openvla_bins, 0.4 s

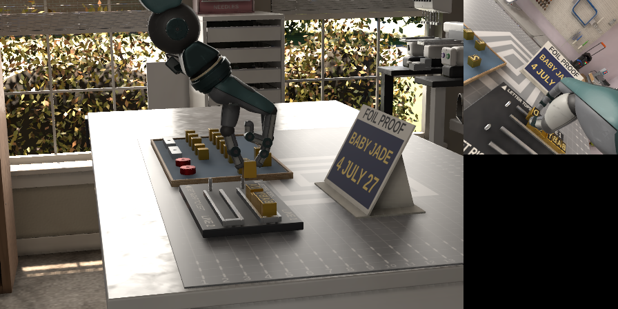R 29 8 1202, 2 98 21, 98 -6 19, 7, tips 15 30 124, 16 60 125, 7 45 63. Base. Camera 348, -2 -98 -22

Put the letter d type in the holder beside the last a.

129 134 128 128 128 128 0 128 128 128 128 128 128 128 128 128 128 128 128
